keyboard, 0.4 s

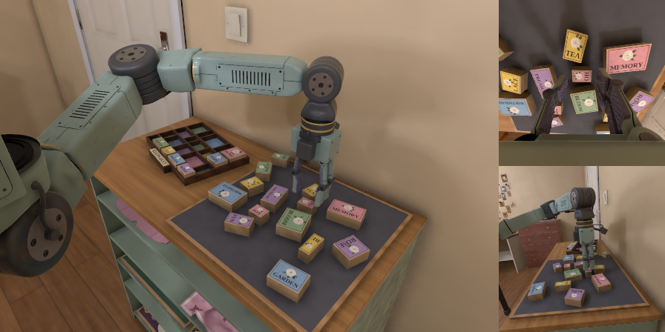R 131 425 574, -1 100 0, 78 1 -62, 49. Base. Camera 494, 0 53 84, 100 0 0

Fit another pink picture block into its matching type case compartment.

> f5 s1
